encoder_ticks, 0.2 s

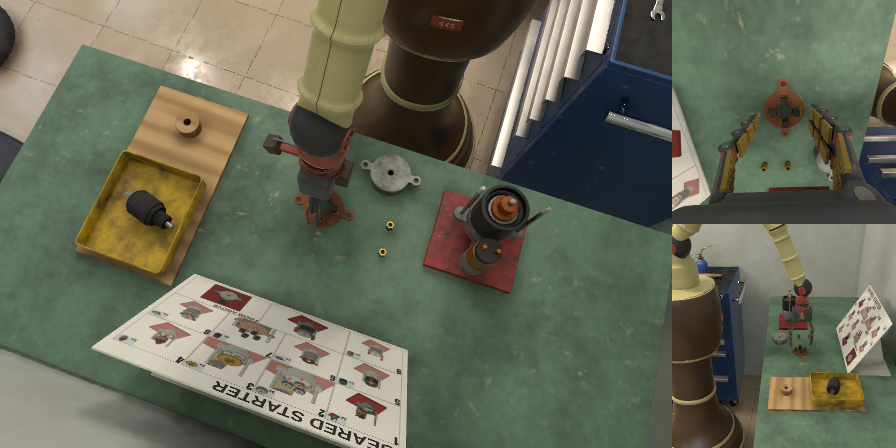R joints 16 37 37 82 0 24 -100, 588 -154 902, 0 0 -100, -100 9 0, 80. Torso joints 405. Base. Camera 871 -75 1741, -27 -5 -96, -23 97 1
2225,2464,2467,2978,2047,2326,905,80,405,0,0,2048

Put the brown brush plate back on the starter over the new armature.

2224,2465,2467,2977,2046,2325,906,80,405,0,0,2048
